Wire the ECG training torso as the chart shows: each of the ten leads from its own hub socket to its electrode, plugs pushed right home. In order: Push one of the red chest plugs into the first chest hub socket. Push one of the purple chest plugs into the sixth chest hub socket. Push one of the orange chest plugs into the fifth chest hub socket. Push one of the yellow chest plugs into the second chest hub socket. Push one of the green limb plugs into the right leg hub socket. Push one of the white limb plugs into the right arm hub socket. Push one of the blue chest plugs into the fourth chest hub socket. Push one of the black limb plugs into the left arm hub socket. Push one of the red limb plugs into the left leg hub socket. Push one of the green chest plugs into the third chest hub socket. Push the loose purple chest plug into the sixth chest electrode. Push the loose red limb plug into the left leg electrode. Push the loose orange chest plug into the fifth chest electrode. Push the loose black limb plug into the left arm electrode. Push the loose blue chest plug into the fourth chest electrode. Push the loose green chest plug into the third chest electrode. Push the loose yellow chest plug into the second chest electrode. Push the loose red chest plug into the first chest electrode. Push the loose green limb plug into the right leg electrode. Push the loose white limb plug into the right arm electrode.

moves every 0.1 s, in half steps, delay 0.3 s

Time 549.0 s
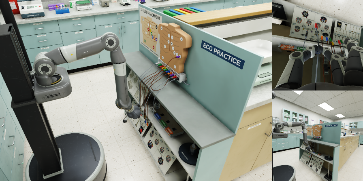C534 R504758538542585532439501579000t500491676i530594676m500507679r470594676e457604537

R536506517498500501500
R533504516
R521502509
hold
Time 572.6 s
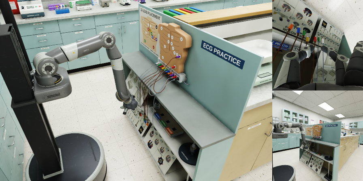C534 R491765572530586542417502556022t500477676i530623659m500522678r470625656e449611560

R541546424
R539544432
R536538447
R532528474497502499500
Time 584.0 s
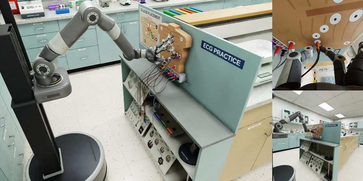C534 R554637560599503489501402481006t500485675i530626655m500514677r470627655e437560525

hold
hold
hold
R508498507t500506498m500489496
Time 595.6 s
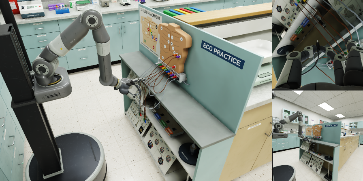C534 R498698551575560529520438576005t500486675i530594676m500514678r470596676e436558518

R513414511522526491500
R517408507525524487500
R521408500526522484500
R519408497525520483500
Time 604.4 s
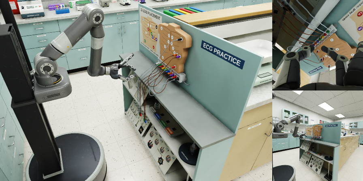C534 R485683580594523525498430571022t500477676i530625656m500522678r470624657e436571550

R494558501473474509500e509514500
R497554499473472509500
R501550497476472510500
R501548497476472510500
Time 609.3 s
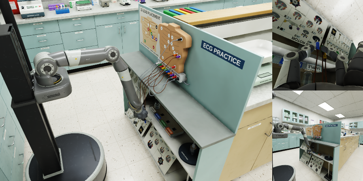C534 R510783564529589534417506556022t500477676i530625656m500522678r470624657e453630554

R498502496506500495500t500505500m500496500
Rt500505500m500494500
Rt500505500m500494500
Rt500505500m500495500
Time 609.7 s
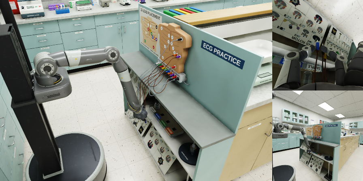C534 R509783564531588537417506556015t500480676i530625656m500519678r470624657e453631553

Rt500505498i500499501m500491496
Rt500515492i500494505m500475487r500497503
Rt500525486i500493506m500461477r500493506
Rt500527485i500493506m500459475r500492506
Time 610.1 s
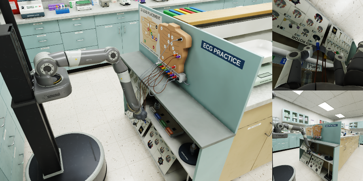C534 R509783564532587537417507556009t500484677i530625656m500516679r470624657e453631553

Rt500527486i500492506m500459475r500492506
Ri500492506r500492506
Ri500492506r500492505
Ri500492505r500492505
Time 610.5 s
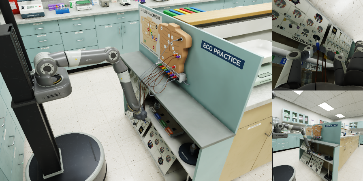C534 R509783564532587537417507556005t500486675i530618663m500514678r470617664e453631553

R499498498i500492505r500492505
R490490485i500493504r500492505
R477480469t500526487i500493504r500492505
R460458467504506500500
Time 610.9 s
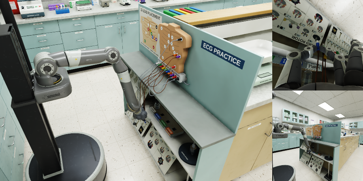C534 R509783564532587537417507556005t500486675i530607670m500514678r470607670e453631553

R449436475509514500500
R443422498511520499500i500497501r500499500
R441414522513522500500e481414519
R443412532515524499500
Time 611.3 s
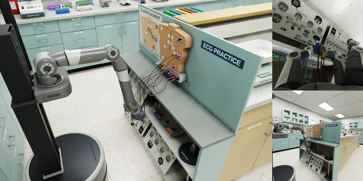C534 R503776558534586538419505559005t500486675i530600674m500514678r470599675e454621552

R445412533517526498500i500497501m500458474r500498501
R450412533520528499500
R458414531521528498500
R471424527523528497500
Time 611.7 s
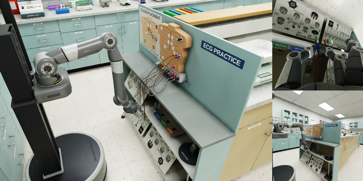C534 R490757562542582540431500573005t500486675i530597675m500514678r470598675e449602556

R483434520524528499500
R493442517526528498500
R497446515527528495500
R499448514525528496500
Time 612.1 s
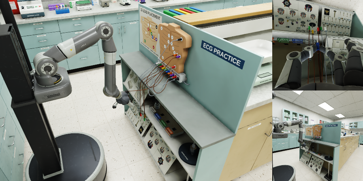C534 R482738568552574542449488585005t500486675i530595676m500514678r470596676e445588553

R499450514526528498500
R499450514528528497500
R500452513527528495500
R501452515525528496500
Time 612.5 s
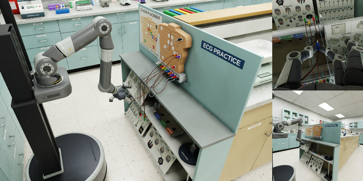C534 R482726571563565542468472591005t500486675i530595676m500514678r470596676e445582548

R499450516525528496500
R499450514525528496500
R499450514526528498500
R499450516525528496500
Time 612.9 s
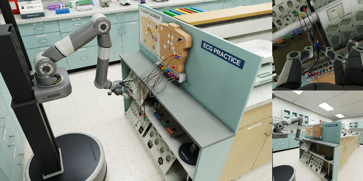C534 R482715574573556539487455588005t500486675i530595676m500514678r470596676e444578544

R499448516525528496500
R500448513525528496500
R506444511527528495500e489482497
R510440506528526492500e489480492
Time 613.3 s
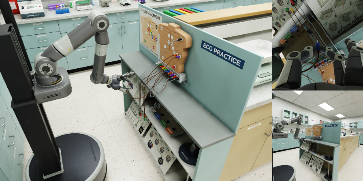C534 R482702577583546531507437577005t500486675i530595676m500514678r470596676e441573543

R518436500527524491500
R526434493527522488500
R535430489529520487500
R539430484529520487500
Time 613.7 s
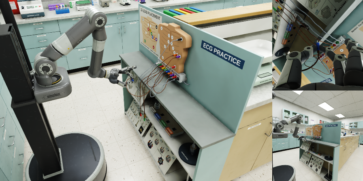C534 R483690578589538523517423562005t500486675i530595676m500514678r470596676e438568542

R538428482528520485500e487476480
R538428482530520484500e489478479
R540430481530518484500e486478482
R539428484528518485500e482478487
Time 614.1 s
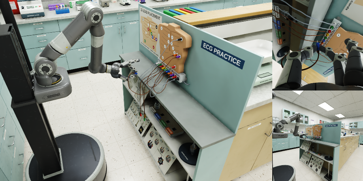C534 R491674575595526515518410540005t500486675i530595676m500514678r470596676e434561537

R541428483528520485500e482478487
R543428482528520485500e482480487
R547428482528518485500e483482489
R559436483525516487500e491488487
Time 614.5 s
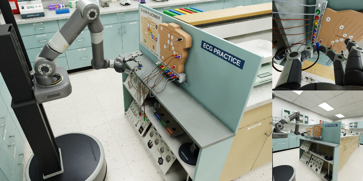C534 R500658571599512506511402516005t500486675i530595676m500514678r470596676e430556533

R571446485521514489500e501496486
R579462488515510490500e513508486
R583476490510506493500
R586486491505504497500
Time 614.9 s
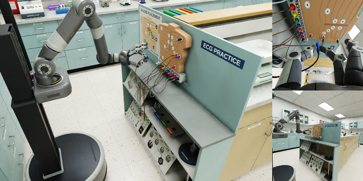C534 R512643567600503494502400495005t500486675i530595676m500514678r470596676e428552530

R583490495504502498500
R577494496
R569498498
R556500502500498500500e523522492
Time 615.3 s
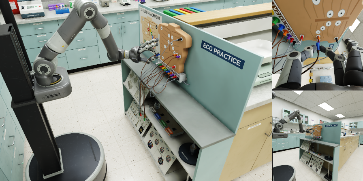C534 R533637565599498488497401487005t500486675i530595676m500514678r470596676e432556528

R540502508
R520502508
R505502504
hold
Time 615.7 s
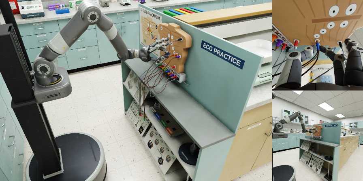C534 R545637565599498488496401487005t500486675i530595676m500514678r470596676e437561527

R500500500
hold
Rt500525487i500508496m500458473r500509495
Ri500517491r500517490
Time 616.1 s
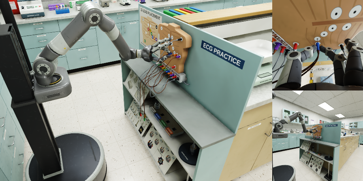C534 R547637566599498488497401487005t500486675i530595676m500514678r470596676e437561527

Ri500517490r500516490
Ri500516489r500516489
Ri500515488r500515488
Rr500512490
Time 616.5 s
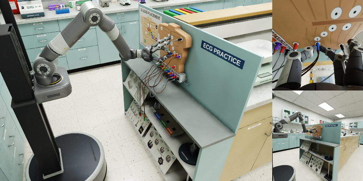C534 R547637566599498489497401487005t500486675i530611667m500514678r470612667e437561527

Ri500507494
Ri500504497
hold
hold
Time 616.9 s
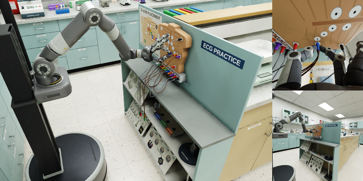C534 R547637566599498489497401487005t500486675i530623657m500514678r470625657e437561527

R503500501
R506500503499500498500
R509500504
R511500503
R511500503
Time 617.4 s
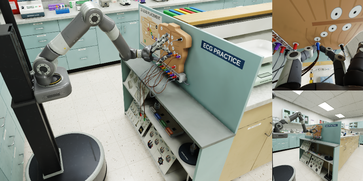C534 R547637566599498489496401487005t500486675i530626656m500514678r470626656e438562527

R509500504
R510500506
hold
hold
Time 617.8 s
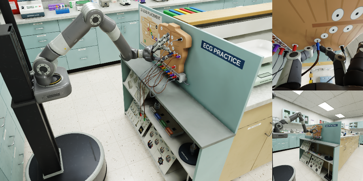C534 R549637567599497488496401487005t500486675i530626656m500514677r470626656e439563528

hold
R507498505
R504498503
R498500501
R497500499502502499500
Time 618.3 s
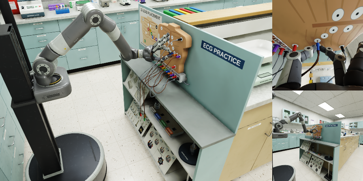C534 R549637567599497488496401487005t500486675i530626656m500514677r470626656e439563528

R497500499503508501500
R496498502501512502500
R496498502499512503500
R501500502501510502500
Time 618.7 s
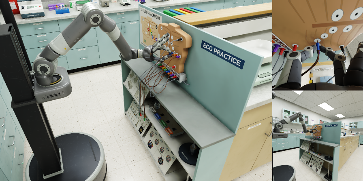C534 R548637567599497487496401487005t500486675i530626656m500514677r470626656e438563529

R506500503
R509500504
R509500504
R506500503
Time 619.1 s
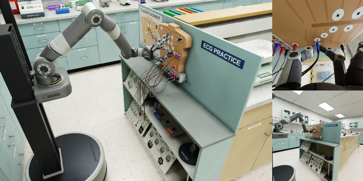C534 R548637567598499479496401486005t500486675i530626656m500514677r470626656e439564531

hold
hold
hold
R505500502
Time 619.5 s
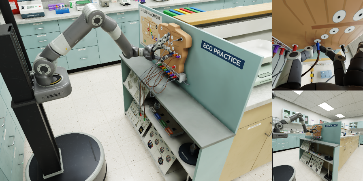C534 R550637567598499479496401486005t500486675i530626656m500514677r470626656e439564531

R508500503
R512500505
R514500506
R514498506
R517498507
R518500509
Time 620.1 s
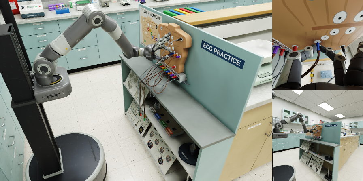C534 R551637568598499479496401486005t500486675i530626656m500514677r470626656e440565532

R514500506
hold
hold
hold
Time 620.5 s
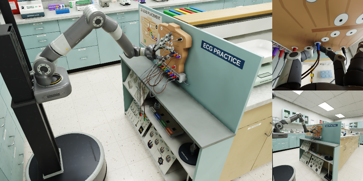C534 R552637568598499479496401486005t500486674i530626656m500514677r470626656e440566532

R509500504t500518492m500469483
R506500503t500505498m500490496
R505498502t500499500m500501500
R501498502t500498500m500501500
R483498502t500497500m500502500e495494496
R459498504497498499500t500495500m500503500e489486497
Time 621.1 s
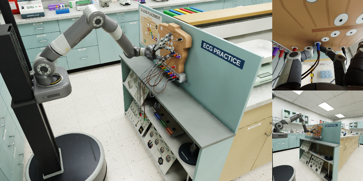C534 R552637568598499479496401486007t500485675i530626656m500516678r470626656e440566532

R429498506496498500500t500494501m500504500r500500501e477474503
R408504510492498502500t500494501i500499501e469470510
R397508511488498504500r500499501e467470515
R393512511486496503500e468472517
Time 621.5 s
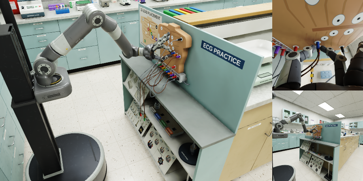C534 R546637569598498480496401488014t500482675i530626656m500519678r470626656e437562532

R395518515484494504500e473480521
R399528515482492505500t500499500e477490526
R409546516478488505500e492502527
R421564517472482508500e506518529
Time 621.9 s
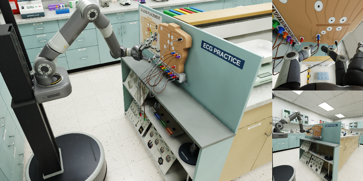C534 R523639572599499484499400496021t500477676i530625657m500522678r470625657e430556535

R432576517471480509500e515526528
R441578517473480509500e521534527
R446578517473478509500e523536526
R446576517472478510500e522536525
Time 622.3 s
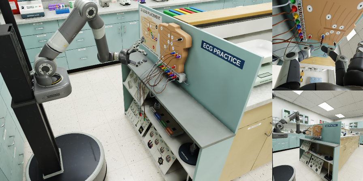C534 R504650576600503496503401515022t500477676i530625657m500522678r470625657e430559541

R445576515472478510500e522538525
R445578515472476510500e520540526
R448578516473476509500e519544528
R448574518473478509500e517542527
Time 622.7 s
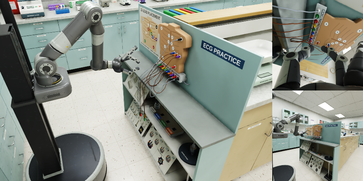C534 R491667580599510511506407536022t500477676i530625657m500522678r470625657e435567547

R456570514473478509500
R464568512473476509500
R477562508473474509500
R487554505474474507500
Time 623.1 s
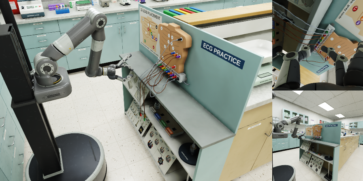C534 R479685584595521525503417556022t500477676i530625657m500522678r470625657e439577553

R496550502474474507500
R503546501474474507500
R504542500474474507500
R504542498474474507500
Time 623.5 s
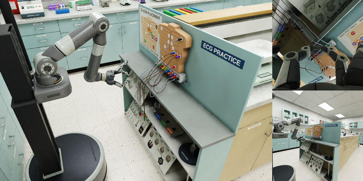C534 R475698586587532537495431572022t500477676i530625657m500522678r470625657e440582556

R504542500474472507500
R504542500476472506500
R504540500475474504500
R503540501473474505500
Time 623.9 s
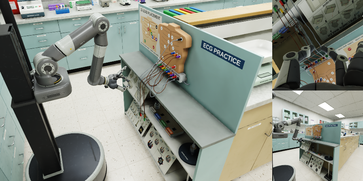C534 R475709587578543546481446582022t500477676i530625657m500522678r470625657e440582557

R504540503474474507500
R505542502474476507500
R505542502473474505500
R504542503473474505500
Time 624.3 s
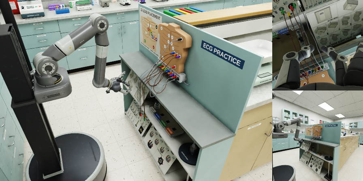C534 R476719587564556552462464585022t500477676i530625657m500522678r470625657e438582561

R504542500474476507500
R505542502474474507500
R506544503473474505500
R508550503473474505500
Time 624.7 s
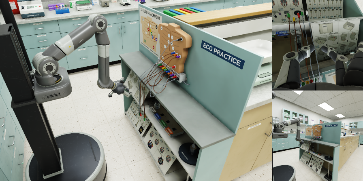C534 R477728587554567552448478583022t500477676i530625657m500522678r470625657e435584566

R510560502475474504500
R516570501477474503500
R522582500480474501500
R525588500484476499500
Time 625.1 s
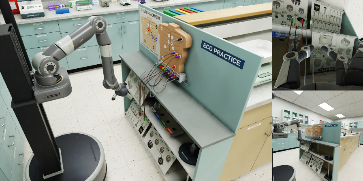C534 R478739588541578547433491573022t500477676i530625657m500522678r470625657e434590571

R521574498488480499500
R515548499493488499500
R508522498496494500500
R502506499
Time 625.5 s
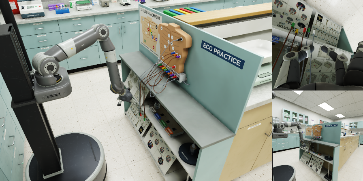C534 R483758588532585542419501559022t500477676i530625657m500522678r470625657e437606574

hold
hold
hold
R507510487500502500500
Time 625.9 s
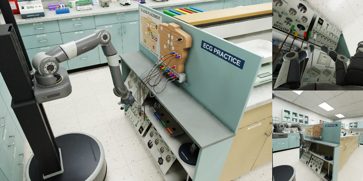C534 R484763588530586541417502555022t500477676i530625657m500522678r470625657e438609574

R516520471
R527532452500502500500
R533540438498504501500
R540546429497506499500
R541548428497504499500
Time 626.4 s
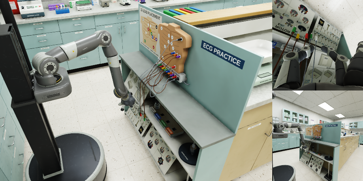C534 R488767582530586541417502556022t500477676i530625657m500522678r470625657e442613571

R537544438497504499500
R534536453
R531524481
R528514506500502500500
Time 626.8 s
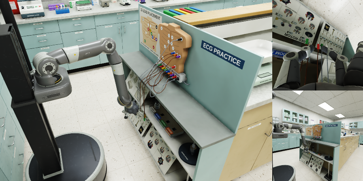C534 R496776568532587538419503559022t500477676i530625657m500522678r470625657e449624562

R525510521
R525506525
R522504525
R517504520
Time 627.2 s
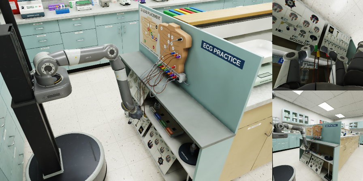C534 R502781565532587538420503560022t500477676i530625657m500522678r470625657e450629559

R509502513
hold
hold
hold
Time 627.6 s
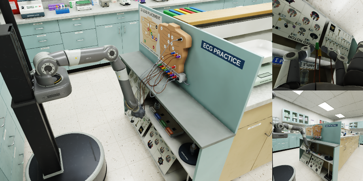C534 R506783570532587538420504560022t500477676i530625657m500522678r470625657e450631559

hold
R502502499501512497500t500504500m500495500
R502504499500522496500
R500502500501516497500t500504500m500495500
R500500500t500504500m500495500
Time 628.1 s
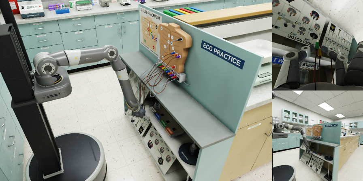C534 R507782570533587537421504561022t500477676i530625657m500522678r470625657e450631560

Rt500504500m500495500
Rt500504500m500495500
Rt500504499i500499501m500492497r500499501
Rt500514493i500494505m500476488r500494505
